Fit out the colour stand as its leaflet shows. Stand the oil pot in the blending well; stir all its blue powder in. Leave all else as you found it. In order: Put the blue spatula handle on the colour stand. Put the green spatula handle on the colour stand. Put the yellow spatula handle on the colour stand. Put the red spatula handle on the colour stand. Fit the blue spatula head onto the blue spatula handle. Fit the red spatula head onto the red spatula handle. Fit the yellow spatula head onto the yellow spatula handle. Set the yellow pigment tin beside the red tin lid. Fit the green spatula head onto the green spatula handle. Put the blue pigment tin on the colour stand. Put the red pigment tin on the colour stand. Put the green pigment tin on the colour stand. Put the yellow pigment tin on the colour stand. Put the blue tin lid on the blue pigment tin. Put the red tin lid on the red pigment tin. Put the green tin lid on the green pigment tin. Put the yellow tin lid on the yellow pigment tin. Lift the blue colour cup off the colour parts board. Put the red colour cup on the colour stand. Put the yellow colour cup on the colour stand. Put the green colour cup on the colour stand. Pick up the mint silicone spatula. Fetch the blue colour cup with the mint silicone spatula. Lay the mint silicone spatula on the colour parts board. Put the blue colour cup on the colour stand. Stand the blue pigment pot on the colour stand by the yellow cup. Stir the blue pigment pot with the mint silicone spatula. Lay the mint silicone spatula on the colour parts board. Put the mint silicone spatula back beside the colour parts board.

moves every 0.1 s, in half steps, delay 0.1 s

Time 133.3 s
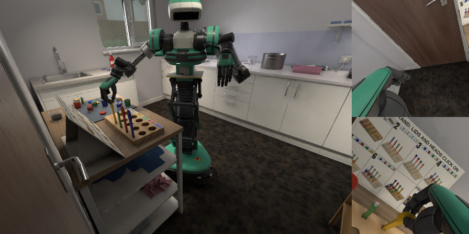C528 R407583456498600496429496430001t515539624i524555625m506554625r490542556l478542551e406557556 L556558456500600500523500597096t515512623i521394624m504394625r487393622l472396602e609565522

R498502500502500500500
hold
hold
hold
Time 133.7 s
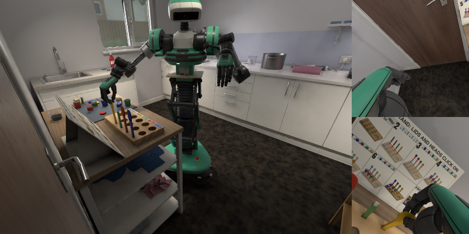C528 R407583456498600497429497430001t515539624i524555625m506555625r490542556l478542551e406557556 L556558455500600500523500597096t515512623i521394624m504394625r487393622l472396602e609565522

hold
hold
R502502502t501510497i499495499m500495498
R500500500t500501500i500499500m500499500
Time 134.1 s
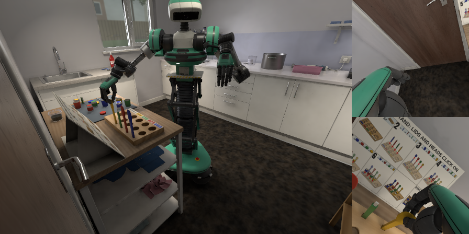C528 R407582457498600497429497430001t515539624i524555625m506555625r490542556l478542551e406557556 L556558456500600500523500597096t515512623i521394624m504394625r487393622l472396602e609565522

Rt500499500i500501500m500501500
R500500500t500499500i500502500m500502500
Rt500498499i500503499m500502499
R500498500t500498500i500503500m500503500
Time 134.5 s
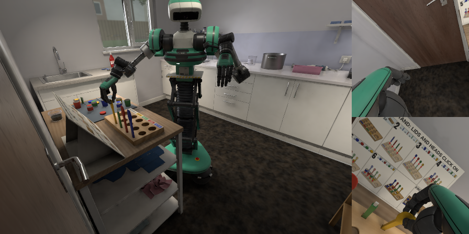C528 R407582457498600497429497430005t515537624i524557625m507557625r490542556l478542551e406557556 L556558455500600500523500597096t515512623i521394624m504394625r487393622l472396602e609565522

R500486500t500494500i500506500m500506500r500500503l501498502
R500470500i500504500r500499504l500499503
R500452500i500503500r500497505l501498505
R500440500r500499506l500499503
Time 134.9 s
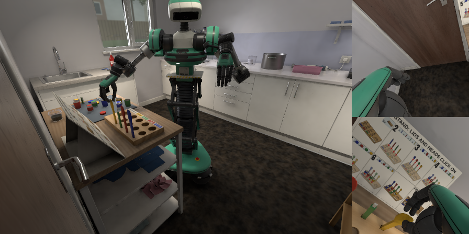C528 R407577456498600497429497430016t514531624i524562625m507562625r490541560l478541554e406556555 L556558455500600500523500597096t515512623i521394624m504394625r487393622l472396602e609565522

R500442500502500500500
R500454500r500501503l500500502
R500474500r500500502
hold
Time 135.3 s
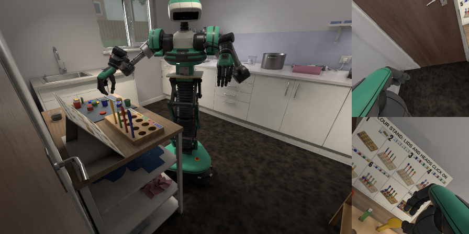C528 R407568456498600498429497430017t515531624i524562625m507563625r490541565l478540557e406553552 L556558455500600500523500597096t515512623i521394624m504394625r487393622l472396602e609565522

Rl500500502
Rr500500501
hold
B498497500
Rl501499501 B493490500
B487481500
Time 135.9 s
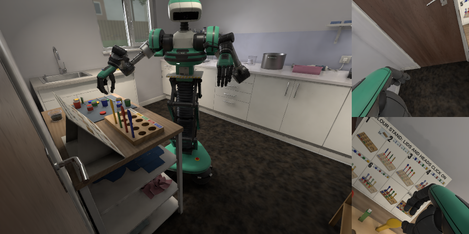C528 R407568457498600498429497430017t515531624i524562625m507563625r490540566l478540559e404553553 L556558456500600500523500597096t515512623i521394624m504394625r487393622l472396602e608565523

B482473500
B479469500
B480470501
B484476501
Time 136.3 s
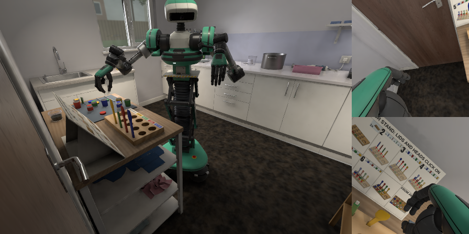C528 R397568467498600498429497430017t515531624i524562625m507563625r490540566l479539560e395553563 L546558466500600500523500597096t515512623i521394624m504394625r487393622l472396602e598565533

R506500494500500500500 B491485500
hold
hold
hold
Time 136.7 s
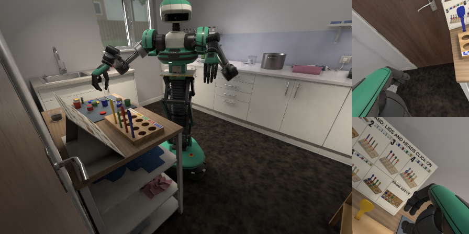C528 R393568471499600497429497430017t515531624i524562625m507563625r490540566l479539560e392553566 L542558470500600500523500597096t515512623i521394624m504394625r487393622l472396602e595565536

hold
hold
hold
hold
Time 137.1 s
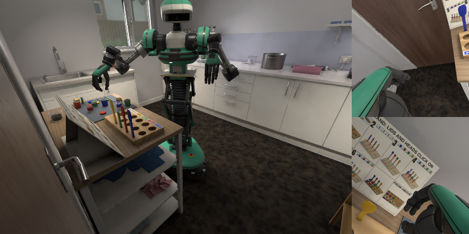C528 R393568471499600498429497430017t515531624i524562625m507563625r490540566l479539560e392553566 L542558470500600500523500597096t515512623i521394624m504394625r487393622l472396602e595565536

hold
hold
hold
R483498515500504500500t500497500i500503500m500503500
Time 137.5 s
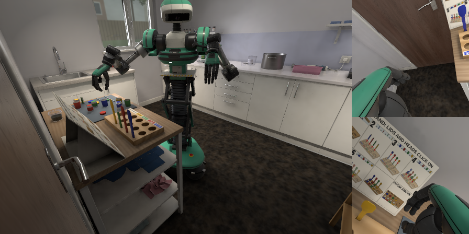C528 R394568471499600498429497430017t515531624i524562625m507563625r490540566l479539560e392553566 L542558470500600500523500597096t515512623i521394624m504394625r487393622l472396602e595565536

R466500528500510500500t500492500i500509500m500509500
R447506546500516500500t500486500i500514500m500514500
R433514554500520500500t501485500i500515500m500515500
R422520565500524498500
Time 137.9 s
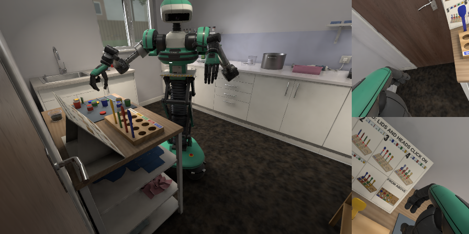C528 R386569477498600498423497436037t515521624i524573625m507573626r490540566l479539560e388553574 L542558470500600500523500597096t515512623i521394624m504394625r487393622l472396602e595565536

R418524568500526498500t500494500
R416526570502526500500i500502500
R416526570502526500500
R414526570500526500500
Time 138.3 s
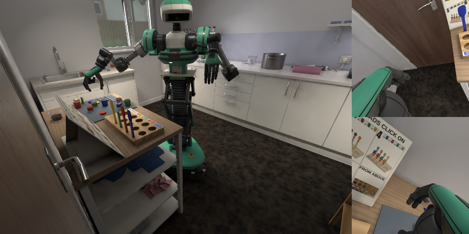C528 R369574490499600498413498450053t515513624i524580625m507581625r490540566l479539560e384551587 L542558470500600500523500597096t515512623i521394624m504394625r487393622l472396602e595565536

R414526570500526500500e484478561
R416526570502526500500
R416526568502526500500
R416528568500524500500
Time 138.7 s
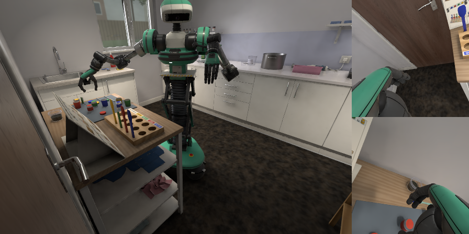C528 R351580504500600499406499467053t515513624i524581625m507581625r490540566l479539560e381547599 L542558470500600500523500597096t515512623i521394624m504394625r487393622l472396602e595565536

R416530570500526500500
R416530570502526500500
R416528568502526500500
R416528568500526502500
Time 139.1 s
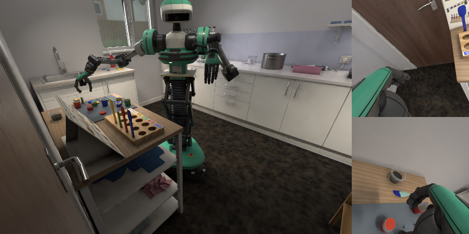C528 R334586518500600499401500484053t515513624i524581625m507581625r490540566l479539560e382547605 L542558470500600500523500597096t515512623i521394624m504394625r487393622l472396602e595565536

R416530568500526502500e503498516
R416532570502526500500e501496510
R414530570502526500500e498496502
R414532570500526500500e498498496
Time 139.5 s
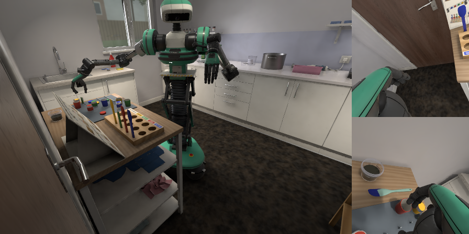C528 R317592532500600500400500502053t515513624i524581625m507581625r490540566l479539560e382547607 L542558470500600500523500597096t515512623i521394624m504394625r487393622l472396602e595565536

R416530568500526502500
R422530563500526502500
R428530559500522502500
R445526544500516502500
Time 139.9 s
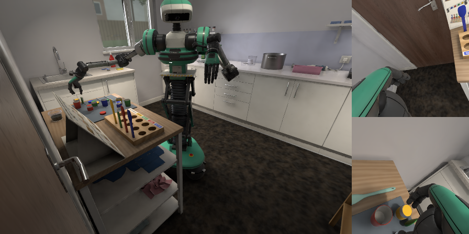C528 R300599546501600499402501520053t515513624i524581625m507581625r490540566l479539560e382546604 L542558470500600500523500597096t515512623i521394624m504394625r487393622l472396602e595565536

R464520528502510502500
R481512515502506502500
R489506509
R494502504500502500500
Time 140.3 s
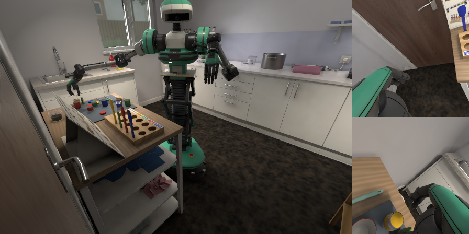C528 R293603551500600500404500527053t515513624i524581625m507581625r490540566l479539560e381546601 L542558470500600500523500597096t515512623i521394624m504394625r487393622l472396602e595565536

R498502502
hold
hold
hold
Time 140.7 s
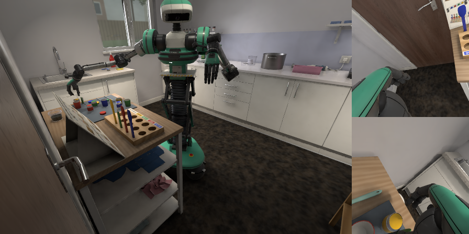C528 R293603551500600500404500527053t515513624i524581625m507581625r490540566l479539560e381546601 L542558470500600500523500597096t515512623i521394624m504394625r487393622l472396602e595565536

R504502496
R505508492
R505516490
R503524492
R504534494
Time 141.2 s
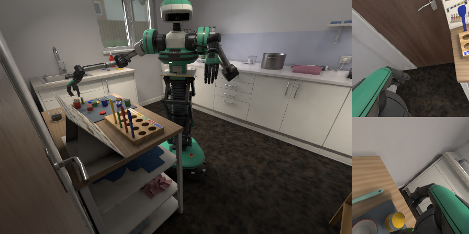C528 R294605550500600500404500527053t515513624i524581625m507581625r490540566l479539560e382548599 L542558470500600500523500597096t515512623i521394624m504394625r487393622l472396602e595565536

R502538496
R502534498
R502528500498500502500t500504500i500497500m500497500
R500518500t500509500i500492500m500491500
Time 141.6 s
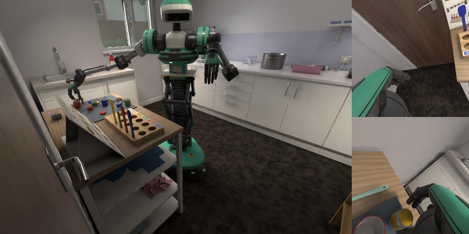C528 R294613549500600500404500527053t515513624i524581625m507581625r490540566l479539560e383550597 L542558470500600500523500597096t515512623i521394624m504394625r487393622l472396602e595565536

R498510502t500513500i500488500m500488500
Rt500511500i500488500m500488500
Rt500505500i500495500m500494500
Rt500503499i500499500m500498499
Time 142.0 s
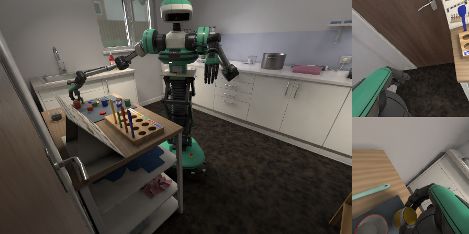C528 R294614549500600499404500527034t515521625i524570626m507570626r490540566l479539560e383550597 L542558470500600500523500597096t515512623i521394624m504394625r487393622l472396602e595565536

Rt501511498i499497499m499496498r500500498l500500498
Rt502518495i499493498m499492496r500500497
Rt502519495i499492498m499491497l501500497
Rt501520495i499490498m500490497r500500497l501501497
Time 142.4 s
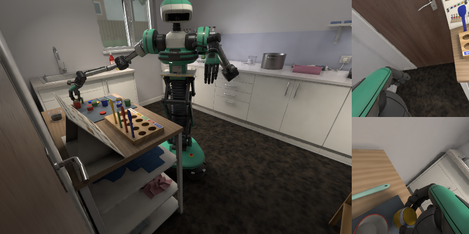C528 R294614549500600499404500527033t515522624i524570625m506570625r490540564l479539558e383551597 L542558470500600500523500597096t515512623i521394624m504394625r487393622l472396602e595565536

Rr500500497
Rr500500497l500500498
R502488500r500500497l500500498
R502468498
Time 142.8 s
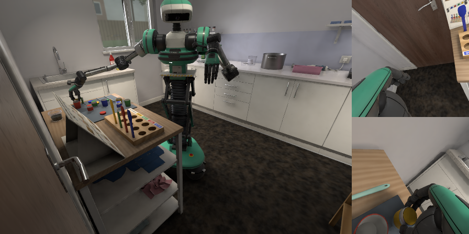C528 R294614549500600500404500527033t515522624i524570625m506570625r490540561l479540555e383550597 L542558470500600500523500597096t515512623i521394624m504394625r487393622l472396602e595565536

R502442496r500501497l500501498
R506418494
R525416478500498498500e487474523
R551430453500494500500r499501498l500501498e493482518
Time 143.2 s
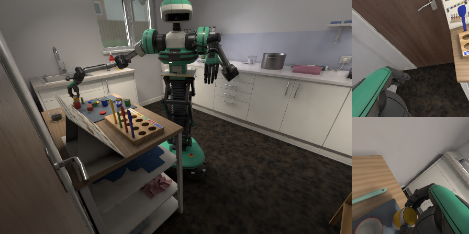C528 R295602548499600499404499527033t515522624i524570625m506570625r490541558l479540553e381546601 L542558470500600500523500597096t515512623i521394624m504394625r487393622l472396602e595565536

R574454433502484500500
R583470422502476498500
R585484420500470498500r500501499l500501499
R585490420500468498500
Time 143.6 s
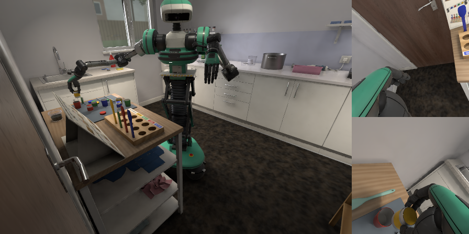C528 R309593535499600500401499516033t515522624i524570625m506570625r490542556l478541551e382547603 L542558470500600500523500597096t515512623i521394624m504394625r487393622l472396602e595565537

R585494422500468498500
R585496422500468498500
R587500420500468498500e503510484
R587504420500468498500e503510478
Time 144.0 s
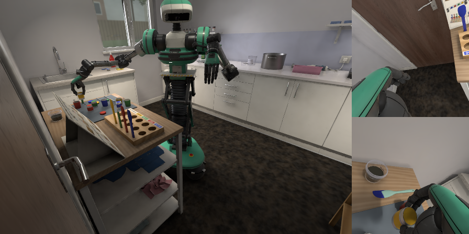C528 R326592520500600500400500494033t515522624i524570625m506570625r490542556l478542551e383549601 L542558470500600500523500597096t515512623i521394624m504394625r487393622l472396602e595565536

R583510422500468498500
R581520425498468500500
R568542437498472500500
R545568459498482500500
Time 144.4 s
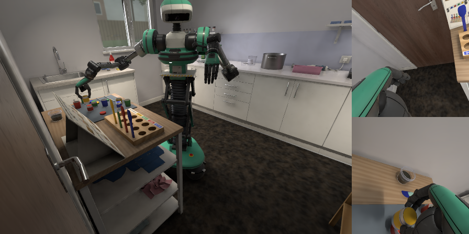C528 R343595504499600500404499472033t515522624i524570625m506570625r490542556l478542551e385553595 L542558470500600500523500597096t515512623i521394624m504394625r487393622l472396602e595565536

R521574481500492498500
R508562493
R500540500
R500522502
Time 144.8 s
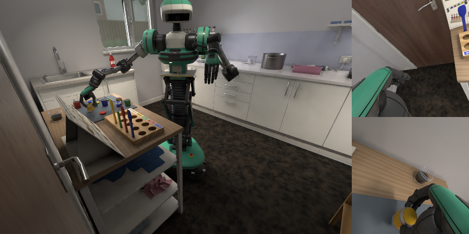C528 R348608500501600500406501466033t515522624i524570625m506570625r490542556l478542551e388558593 L542558470500600500523500597096t515512623i521394624m504394625r487393622l472396602e595565536

R500510502
R500504500
hold
R500500500
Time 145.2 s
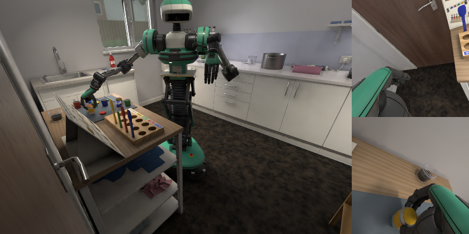C528 R348610500500600500406500466033t515522624i524570625m506570625r490542556l478542551e388558593 L542558470500600500523500597096t515512623i521394624m504394625r487393622l472396602e595565536

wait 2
R500502500
R500506500
R500510500
R500510500
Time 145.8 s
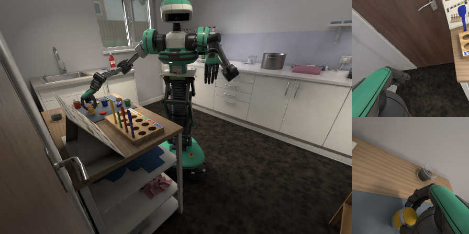C528 R348611500500600500406500466033t515522624i524570625m506570625r490542556l478542551e389559593 L542558470500600500523500597096t515512623i521394624m504394625r487393622l472396602e595565536

R500512500
R500512500
R500512500
R500510500
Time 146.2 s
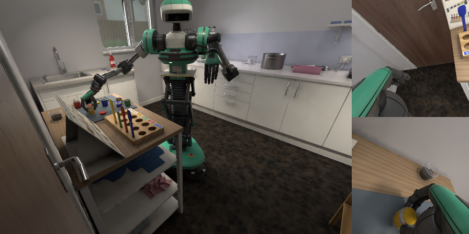C528 R348614500500600500406500466033t515522624i524570625m506570625r490542556l478542551e389560593 L542558470500600500523500597096t515512623i521394624m504394625r487393622l472396602e595565536

R500498500
R500498500
hold
hold
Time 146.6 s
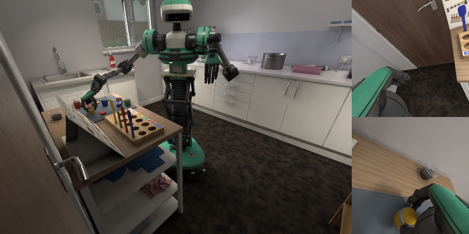C528 R348614500500600500406500466033t515522624i524570625m506570626r490542556l478542551e389560593 L542558470500600500523500597096t515512623i521394624m504394625r487393622l472396602e595565536

hold
hold
R500502500t501513497i499493498m500493498
Rt500504500i500498500m500498500
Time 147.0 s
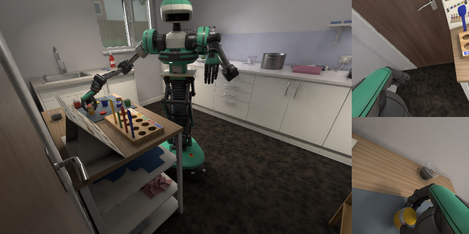C528 R348614500500600500406500466033t515522624i524570625m506570626r490542556l478542551e389560593 L542558470500600500523500597096t515512623i521394624m504394625r487393622l472396602e595565536

Rt500499500i500501500m500501500
Rt500499500i500502500m500502500
Rt500499500i500502500m500502500
R500498502500498500500t500498500i500503500m500503500
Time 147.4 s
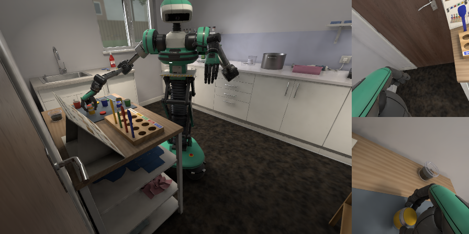C528 R348614500500600500406500466037t514520624i524571625m506572626r490542556l478542551e389560593 L542558470500600500523500597096t515512623i521394624m504394625r487393622l472396602e595565536

R498478504t500494500i500506500m500506500r500499502l500499501
R493458511500498500500t501504500i499496500m500496500r500498510l501497509
R472456534500492500500t501511500i499492500m500491500
R448468562500484500500t501514500i500488500m500487500
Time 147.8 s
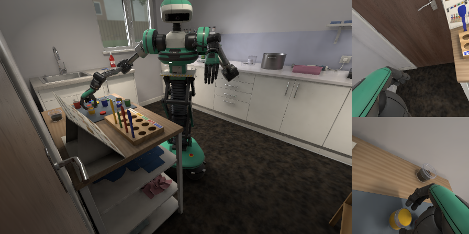C528 R346608503500600500407500464034t515521625i524571626m506571626r490540563l479539557e387557596 L542558470500600500523500597096t515512623i521394624m504394625r487393622l472396602e595565536

R433478583500480500500t500508499i500496499m500496499r500500502l500500502
R428482589500478500500t500501500i500498500m500498500r500500501
R428486589500478500500t500499500i500499500m500498500
R426486587500478500500t500506498i500495499m500494498r500500499l500500499
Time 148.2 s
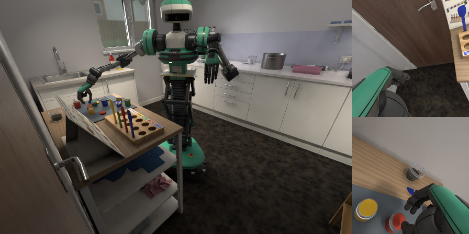C528 R331605521500600500413500451021t515528624i524565625m506565626r490540566l479539559e383546612 L542558470500600500523500597096t515512623i521394624m504394625r487393622l472396602e595565536

R426488589500478500500t500501500i500498500m500498500r500500501l501500500
R426490591500478500500t500504499i500498499m500498499r500500499
R424494591500478500500t501507498i499497499m500497499r500500498l500500498
R424494591500478500500t500499500i500501500m500501500r499500500l500500501
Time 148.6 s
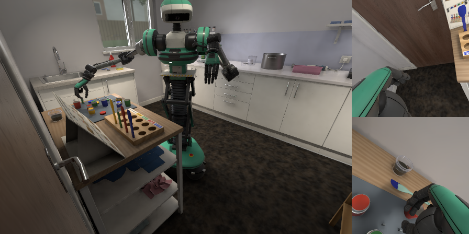C528 R316603539500600499422500438013t515533623i524561624m506561624r490540565l479539559e385544621 L542558470500600500523500597096t515512623i521394624m504394625r487393622l472396602e595565536

R428496587502478500500t500503499i500498500m500499499r500500499l500500499
R433498581502480502500t499495502i501502501m500503501r500500502l500500502
R448502562500486502500i500501501
R467506542500492502500r500500501l500500501
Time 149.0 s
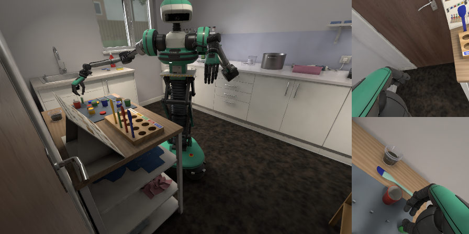C528 R302602555500600499430499428015t515532624i524562625m507562625r490540566l478539560e385543622 L542558470500600500523500597096t515512623i521394624m504394625r487393622l472396602e595565536

R481508523502496500500
R491504513
R494502506500498500500
hold
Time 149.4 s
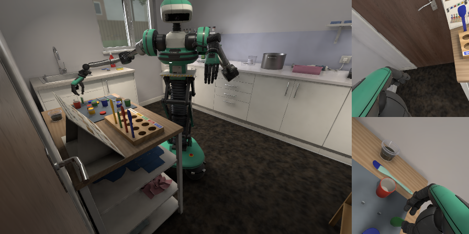C528 R300603558500600500432500427017t515531624i523563626m507563625r490540566l478539560e385543621 L542558470500600500523500597096t515512623i521394624m504394625r487393622l472396602e595565536

hold
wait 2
R500516502502502500500
R498534502502504500500
R496544502
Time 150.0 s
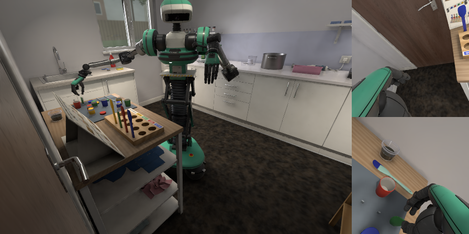C528 R299606558500600500432500427017t515531624i523563626m507563625r490540566l478539560e385544620 L542558470500600500523500597096t515512623i521394624m504394625r487393622l472396602e595565536

R496546500e501506488
R500540500
R500530500t500503500i500496500m500498500
R500520500t500506500i500494500m500496500
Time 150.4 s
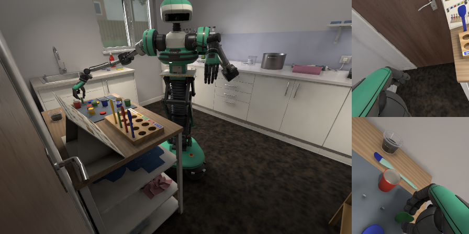C528 R299614558500600501431501428017t515531624i523563626m507563625r490540566l478539560e384546617 L542558470500600500523500597096t515512623i521394624m504394625r487393622l472396602e595565536

R500510500i500494500m500496500
Rt500505500i500494500m500495500
Rt500505500i500494500m500495500
Rt500503500i500499499m500495500
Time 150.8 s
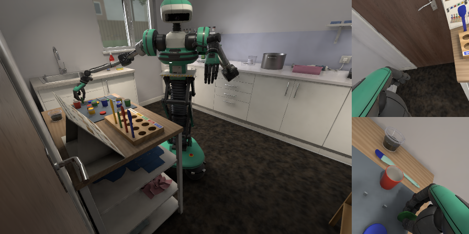C528 R299616558500600500431500428006t515536625i524557626m507558625r490540566l478539560e384546617 L542558470500600500523500597096t515512623i521394624m504394625r487393622l472396602e595565536

Rt501504498i499496498m500499499
Rt501512495i498493497m499496497r500500498l501500498
Rt502519492i498489496m499493495r500500497
R500500500t502520492i498489496m499491496l501500497
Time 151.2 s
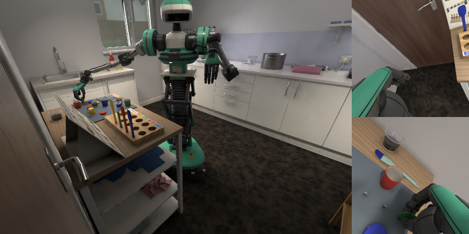C528 R299616558500600500431500428004t515537624i524555626m506557625r490540565l479539559e384546617 L542558470500600500523500597096t515512623i521394624m504394625r487393622l472396602e595565536

Rr500500497l501500497
Rr500500497
R500488500l501500498
R502468500r500500497l500500498
